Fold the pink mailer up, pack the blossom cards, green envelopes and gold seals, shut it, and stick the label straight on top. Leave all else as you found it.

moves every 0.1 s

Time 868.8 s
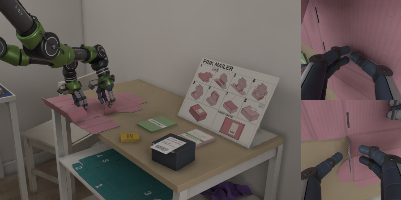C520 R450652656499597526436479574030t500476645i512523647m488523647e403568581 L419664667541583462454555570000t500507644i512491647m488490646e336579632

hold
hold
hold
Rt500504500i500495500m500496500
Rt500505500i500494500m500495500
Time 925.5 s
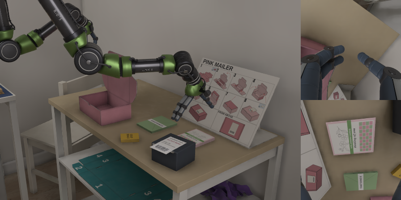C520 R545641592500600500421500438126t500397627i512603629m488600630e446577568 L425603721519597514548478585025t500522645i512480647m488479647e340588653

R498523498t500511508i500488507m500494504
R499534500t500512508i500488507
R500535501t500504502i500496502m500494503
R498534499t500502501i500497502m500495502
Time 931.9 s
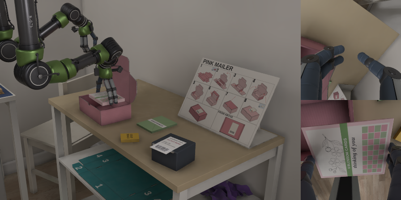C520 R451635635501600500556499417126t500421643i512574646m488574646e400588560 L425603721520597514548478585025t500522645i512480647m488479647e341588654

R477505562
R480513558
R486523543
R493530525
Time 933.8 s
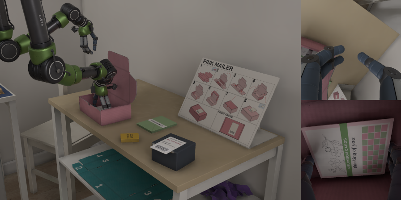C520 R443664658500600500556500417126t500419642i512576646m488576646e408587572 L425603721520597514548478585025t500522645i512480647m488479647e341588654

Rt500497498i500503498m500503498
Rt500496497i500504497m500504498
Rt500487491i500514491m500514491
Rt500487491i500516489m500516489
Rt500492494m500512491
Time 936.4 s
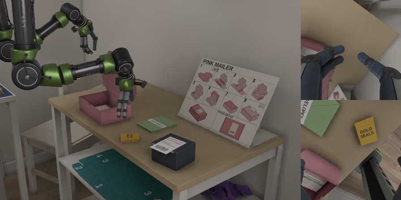C520 R480640606499600501478500402126t500406633i512592634m488592634e396588560 L425603721520597514548478585025t500522645i512480647m488479647e341588654

R560508532499531499500
R555509543500531499500
R548511547500531499500
R538512545500527498500
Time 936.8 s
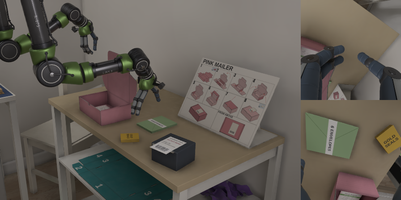C520 R500643619499600500443499418126t500406633i512592634m488592634e413587567 L425603721520597514548478585025t500522645i512480647m488479647e341588654

R527511537500521498500
R514508524501513498500
R505503511501506499500
hold
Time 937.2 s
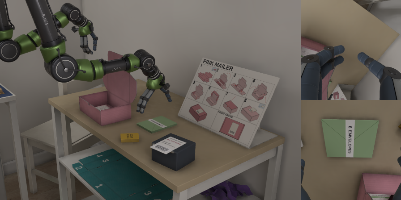C520 R507647630500600500428500430126t500406633i512592634m488592634e420585573 L425603721520597514548478585025t500522645i512480647m488479647e340588654

R500499500
hold
R500502500
R499512499
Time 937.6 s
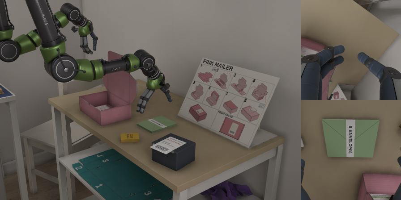C520 R508647630500600500428500431126t500406633i512592634m488592634e420585573 L425603721520597514548478585025t500522645i512480647m488479647e340588654

R498524498
R498532498
R498533498
R498528498
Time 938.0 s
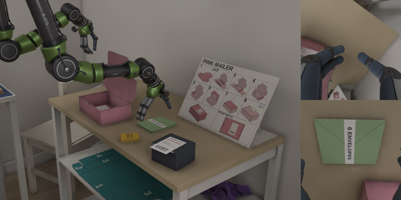C520 R507657629500600500428500430126t500406633i512592634m488592634e421585574 L425603721520597514548478585025t500522645i512480647m488479647e341588654

R498521498
R499516499
R499513500
R499509500
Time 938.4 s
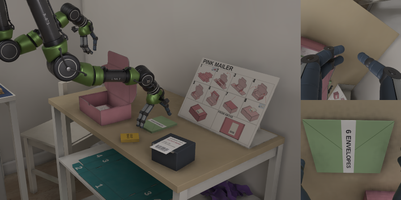C520 R507664629500600500428500430126t500406633i512592634m488592634e422585574 L425603721520597514548478585025t500522645i512480647m488479647e340588654

hold
hold
hold
Rt500505504i500496504m500496504
Rt500506504i500495504m500495504
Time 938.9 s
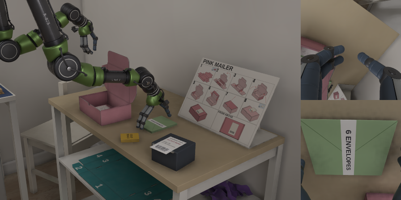C520 R507665629500600500428500430126t500407634i512592635m488592635e423585574 L425603721520597514548478585025t500522645i512480647m488479647e340588654

Rt500505504m500495504
Rt500504503i500493504m500493504
Rt500503503i500494504m500494504
Rt500504503
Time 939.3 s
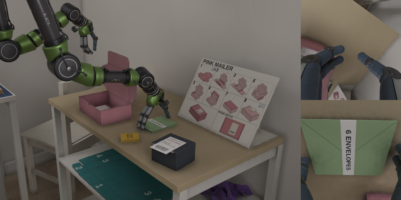C520 R507665629500600500428500430126t500413638i512585640m488585640e423585574 L425603721520597514548478585025t500522645i512480647m488479647e340588654

Rt500505504i500496503m500496503
Rt500506504i500495503m500495503
Rt500501501i500495503m500495503
Ri500495503m500495503
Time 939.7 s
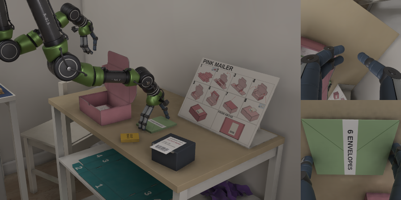C520 R507665629500600500428501431126t500417642i512580643m488579643e423585574 L425603721520597514548478585025t500522645i512480647m488479647e340588654

R499500499i500501500m500495503
Ri500501499m500495502
Rt500505502i500497501m500499500
Rt500510505i500494503m500496502
Rt500514506i500491504m500493503
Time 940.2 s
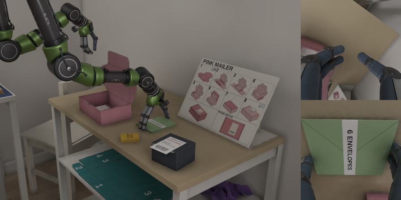C520 R507665629500600500428501431126t500418642i512579644m488577645e423585574 L425603721520597514548478585025t500522645i512480647m488479647e340588654

Rt500515506i500489504m500489504
R499499499t500513505i500489504
R499490499t500513505i500489504m500489504
R499479499
R500467500
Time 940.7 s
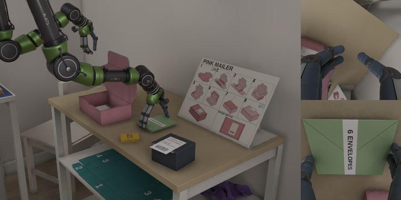C520 R507662629500600500428501431126t500420643i512578644m488576645e422585574 L425603721520597514548478585025t500522645i512480647m488479647e341588654

R499462500
R499463500
R499470500
R499482499
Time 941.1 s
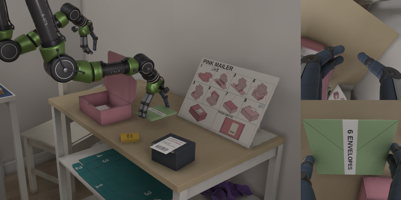C520 R507649629501600500428501431126t500420643i512578644m488576645e420586573 L425603721520597514548478585025t500522645i512480647m488479647e340588654

hold
hold
hold
R491497494
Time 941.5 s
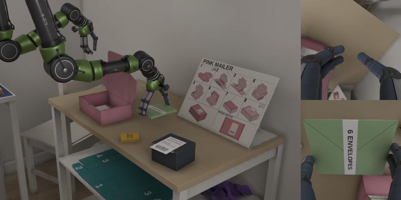C520 R507648629500600500428501430126t500420643i512578644m488576645e420586573 L425603721520597514548478585025t500522645i512480647m488479647e341588654

R482494488
R472492481
R467490478
R463490476
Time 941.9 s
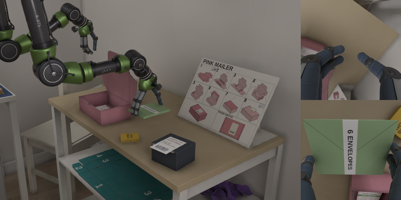C520 R497645622501600500428501430126t500420643i512578644m488576645e411587567 L425603721520597514548478585025t500522645i512480647m488479647e340588654

R463490475
R463490475500496500500
R463490475499490500500
R462490477499480500500
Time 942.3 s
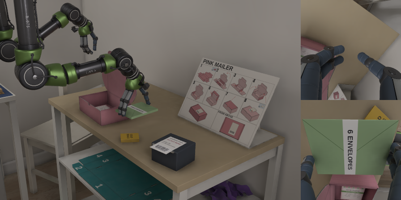C520 R484641613501600500434501425126t500420643i512578644m488576645e397588560 L425603721520597514548478585025t500522645i512480647m488479647e341588654

R461490479499471501500t500511505m500489504
R460490488500466501500
R460491499500464501500
R462492514500463500500
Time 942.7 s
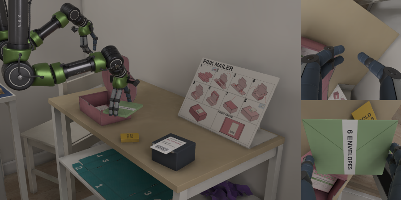C520 R470638610500600500470500405126t500419643i512578644m488576646e388587555 L425603721520597514548478585025t500522645i512480647m488479647e341588654

R466494525500463500500
R471495532500464500500
R474496535500464501500
R475496537500464501500
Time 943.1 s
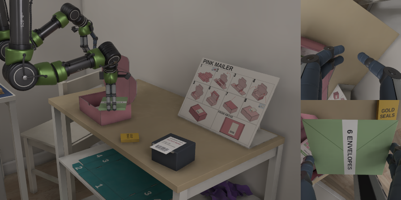C520 R459636621501600500515500401126t500419643i512578644m488576646e390587554 L425603721520597514548478585025t500522645i512480647m488479647e341588654

R475496538500464501500
R477496539500464501500
R478496540501465501500
R480497540501473501500
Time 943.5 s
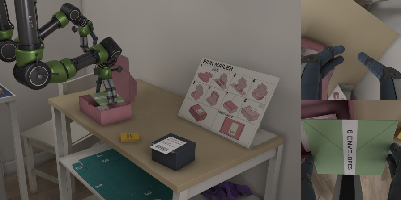C520 R451635635501600500556500417126t500419643i512578644m488576646e398588559 L425603721520597514548478585025t500522645i512480647m488479647e341588654

R481497541500483501500
R482499541500492500500
R484502541
R486511537
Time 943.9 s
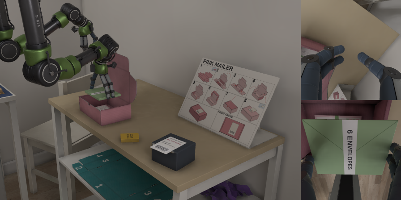C520 R445636650501600500565499424126t500419643i512578644m488576646e405588566 L425603721520597514548478585025t500522645i512480647m488479647e341588654

R489519532
R493524521
R497525511
R499528503
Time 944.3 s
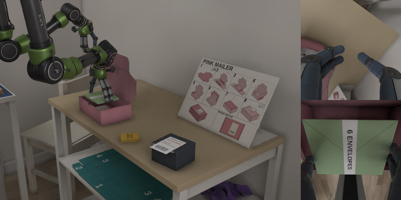C520 R442644658501600500565499424126t500419643i512578644m488576646e407587571 L425603721520597514548478585025t500522645i512480647m488479647e341588654

R499531500
R499534499
R500533499
R500528499
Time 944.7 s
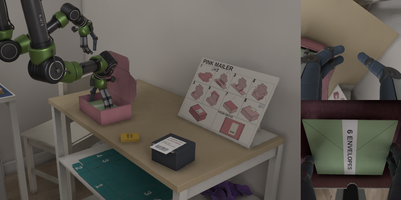C520 R442657658500600500565500424126t500419643i512578644m488576646e408587572 L425603721520597514548478585025t500522645i512480647m488479647e341588654

R500520499
R499511499
hold
hold
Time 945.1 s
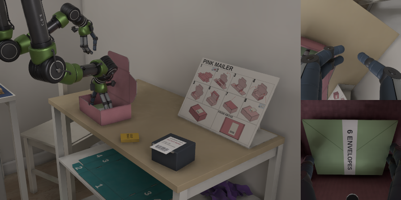C520 R442660658500600500565500424126t500419643i512578644m488576646e408587573 L425603721520597514548478585025t500522645i512480647m488479647e341588654

Rt500511504i500489504
hold
Rt500508503i500492503m500492503
Rt500503502i500497501m500497501
Rt500499500i500501499m500501499
R499500499t500499499i500503498m500503498
Rt500498499i500504498m500504498
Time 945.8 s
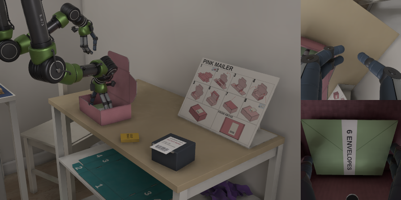C520 R442661658500600500565500424126t500417641i512579643m488577645e408587572 L425603721520597514548478585025t500522645i512480647m488479647e341588654

Rt500497498i500504498m500504498
Rt500490493i500510493m500512492
Rt500493494i500508494
hold
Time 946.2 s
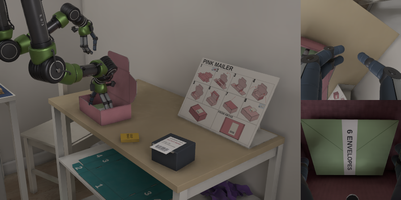C520 R442661658500600500565500424126t500409636i512587638m488586639e408587572 L425603721520597514548478585025t500522645i512480647m488479647e341588654

Rt500499499i500503498
R500498499
R499489499
R499479499t500501500
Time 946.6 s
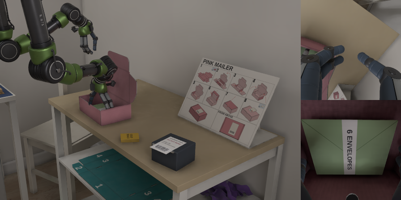C520 R442660658501600500565500424126t500408635i512590636m488590636e408587572 L425603721520597514548478585025t500522645i512480647m488479647e341588654

R498467498
R498461498
R498463498
R498470499
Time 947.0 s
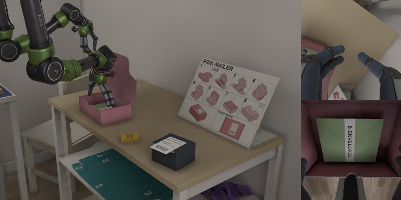C520 R442647657501600500565500424126t500409635i512590636m488590636e407588570 L425603721520597514548478585025t500522645i512480647m488479647e341588654

R498482499
hold
hold
hold
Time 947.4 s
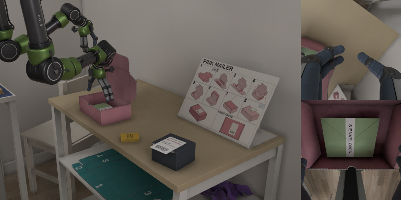C520 R441643657501600500565500424126t500409635i512590636m488590636e407588570 L425603721520597514548478585025t500522645i512480647m488479647e341588654

R506496485t500502502i500496503m500496503
R513492470500501500500t500510507i500488508m500488508
R520488453500506500500i500488508m500488508
R524487444500512500500t500510507i500488507m500488507
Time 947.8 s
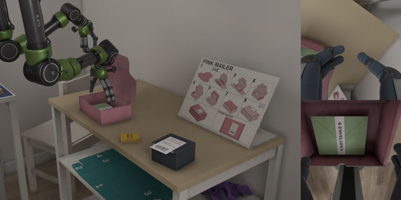C520 R446641649500600500563500422126t500416640i512582642m488582642e404588566 L425603721520597514548478585025t500522645i512480647m488479647e341588654

R528491439500516500500t500509506i500488505m500488505
R531495439500517500500t500510504i500489503m500489503
R533502440499517500500t500512502i500490501m500490501
R535508442499517500500t500512500i500488500m500487500
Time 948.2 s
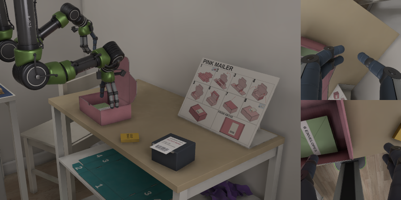C520 R457639627500600501546501411122t500428646i512568647m488568647e397588558 L425603721520597514548478585025t500522645i512480647m488479647e341588654

R536512443499517500500t500511500i500489500m500488500
R537513443499517499500t500511500i500489500m500488500
R537513443499518499500t500512500i500488500m500488500
R536513444499517499500t500512500i500490500m500495500
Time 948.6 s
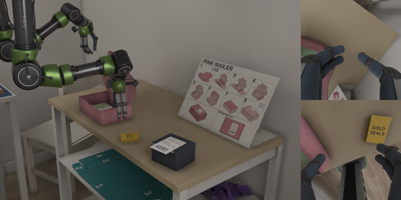C520 R470643607500600501526501403094t500443646i512554647m488553647e394588559 L425603721520597514548478585025t500522645i512480647m488479647e341588654

R532512451499515499500t500504500i500495500m500495500
R526509462499511499500t500505500i500497500m500497500
R515505477499507499500t500502500i500498500
R506502489t500507500i500495500m500495500
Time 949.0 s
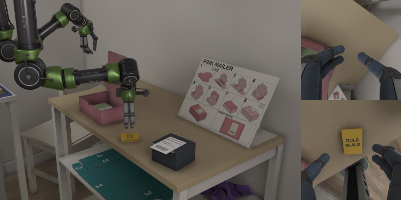C520 R480647593500600501511501401081t500450646i512548647m488549647e397588561 L425603721520597514548478585025t500522645i512480647m488479647e341588654

R501500497t500501500i500499500m500498500
Rm500499500
Rm500501500
R499501500
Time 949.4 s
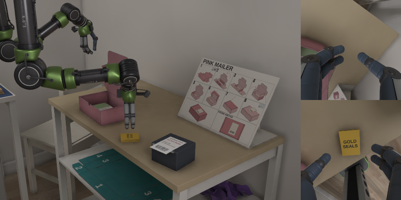C520 R481647592501600500510500401078t500451646i512547647m488546647e397588561 L425603721520597514548478585025t500522645i512480647m488479647e341588654

R499511499
R499522499
R498530498
R498530498
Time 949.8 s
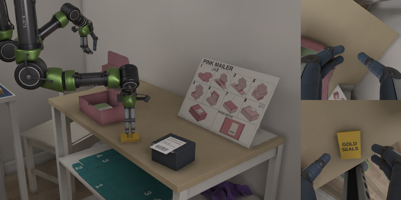C520 R480653592500600500510500401079t500451646i512547647m488547647e397588561 L425603721520597514548478585025t500522645i512480647m488479647e341588654

R499525499
R499520499
R499516500
R499514499
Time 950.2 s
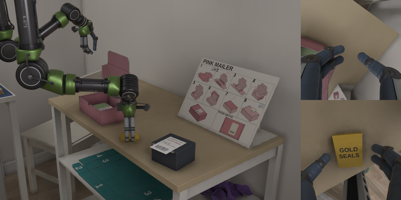C520 R480662591500600500510500401079t500451646i512547647m488547647e398588561 L425603721520597514548478585025t500522645i512480647m488479647e341588654

R499509500
hold
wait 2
Rt500504500i500496500m500496500
Ri500495500m500495500
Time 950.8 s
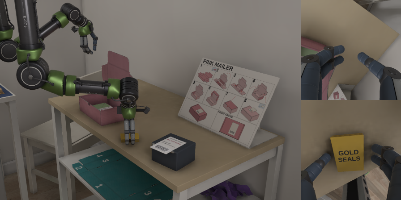C520 R480664592501600500510500401078t500452646i512546647m488546647e399588561 L425603721520597514548478585025t500522645i512480647m488479647e341588654

Rt500505500m500495500
Rt500505500i500495500m500495500
Rt500505500i500495500m500495500
Rt500505500i500495500m500495500
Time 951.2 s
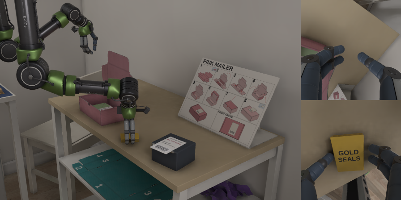C520 R480664592501600500510500401065t500458646i512540647m488540647e399588561 L425603721520597514548478585025t500522645i512480647m488479647e341588654

Rt500505500i500495500m500495500
Rt500505500i500495500m500495500
Rt500505500i500495500m500495500
Rt500505500i500495500m500495500
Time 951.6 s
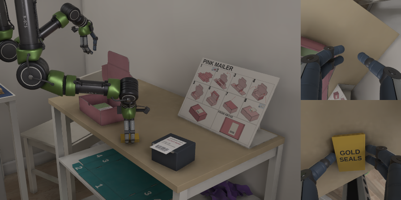C520 R480664592501600500510500401053t500464646i512534647m488534647e399588561 L425603721520597514548478585025t500522645i512480647m488479647e341588654

Rt500505500i500495500m500495500
Rt500502500i500499500m500499500
Rt500506499i500496499m500496499
Rt500510497i500493498m500493498
R499498499t500512497i500491498m500491498
R499489499i500491498m500491498
